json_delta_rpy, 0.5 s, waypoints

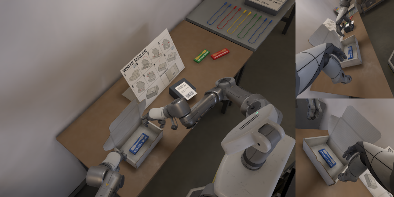R 528 -89 144, 9 4 -99, 93 37 10, 59, tips 13 14 134, 26 88 135, 7 88 135, -11 44 71. L 529 189 162, 1 -6 -100, -32 95 -6, 62, tips 12 -12 134, 26 -90 136, 7 -90 136, -11 -43 71. Base. Camera 96 428 1376, 37 -43 -82, -81 -58 -7

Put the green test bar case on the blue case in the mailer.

{"right": {"position": {"x": 20.7, "y": -191.0, "z": 6.4}, "rotation": {"roll": -0.2, "pitch": 1.3, "yaw": -8.8}, "grip": 0.59, "thumb": {"thumb_x": -0.8, "thumb_y": -1.7, "thumb_z": 0.0}, "index": {"index_x": 0.0, "index_y": 1.4, "index_z": 0.0}, "middle": {"middle_x": 0.0, "middle_y": 1.4, "middle_z": 0.0}, "ring": {"ring_x": 0.0, "ring_y": 0.3, "ring_z": -0.6}}, "left": {"position": {"x": -0.5, "y": -1.8, "z": 0.7}, "rotation": {"roll": 0.1, "pitch": 0.0, "yaw": 0.0}, "grip": 0.59, "thumb": {"thumb_x": -0.2, "thumb_y": 0.4, "thumb_z": -0.3}, "index": {"index_x": 0.0, "index_y": 0.1, "index_z": 0.0}, "ring": {"ring_x": 0.0, "ring_y": 0.1, "ring_z": 0.0}}, "base": {"forward": 0.0, "left": -0.1, "turn_left": 0.0}}
